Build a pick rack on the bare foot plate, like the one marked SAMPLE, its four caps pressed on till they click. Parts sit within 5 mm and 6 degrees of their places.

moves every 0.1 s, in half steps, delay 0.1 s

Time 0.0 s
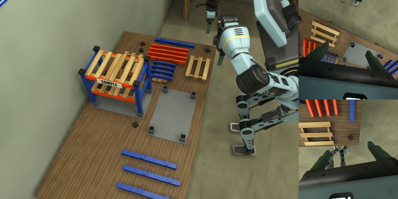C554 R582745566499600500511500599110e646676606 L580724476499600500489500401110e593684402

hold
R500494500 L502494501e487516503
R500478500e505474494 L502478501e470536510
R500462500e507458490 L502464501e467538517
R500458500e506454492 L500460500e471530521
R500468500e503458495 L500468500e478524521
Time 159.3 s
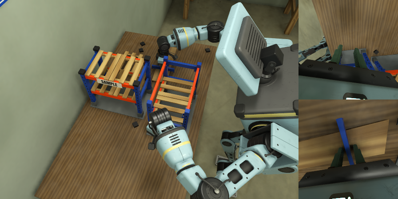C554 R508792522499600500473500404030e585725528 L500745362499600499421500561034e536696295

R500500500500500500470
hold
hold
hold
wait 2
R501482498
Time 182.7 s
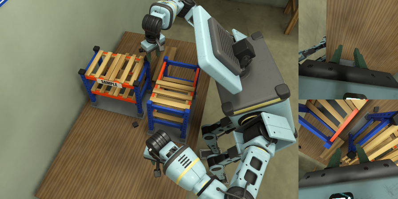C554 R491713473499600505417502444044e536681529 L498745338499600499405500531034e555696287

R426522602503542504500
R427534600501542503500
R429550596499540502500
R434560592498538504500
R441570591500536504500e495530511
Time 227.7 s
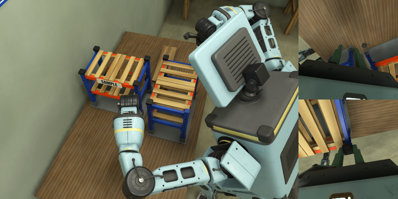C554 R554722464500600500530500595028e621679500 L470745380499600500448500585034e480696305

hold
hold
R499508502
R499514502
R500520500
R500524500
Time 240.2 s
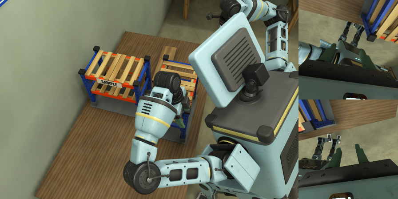C554 R582710484500600500530500595041e650686504 L523702365532594491530499595070e485684304

L474512458
L488522480
L495518493499500502500
hold
hold
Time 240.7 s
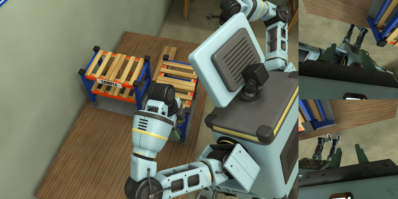C554 R582710485500600500530500595041e649686504 L519706359531594490531500595070e485688298

hold
hold
hold
hold
hold
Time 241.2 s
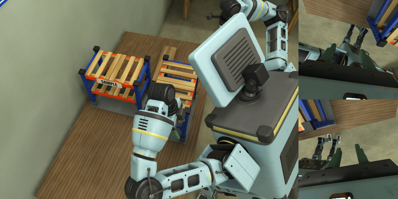C554 R582710485500600500530500595041e649686504 L519706359531594490531500595070e485688298

hold
hold
hold
hold
hold
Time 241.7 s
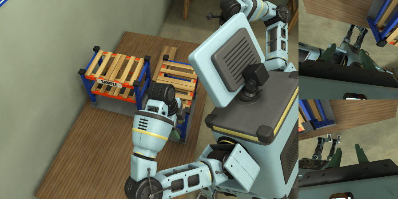C554 R582710485500600500530500595041e649686504 L519706359531594490531500595070e485688298

done
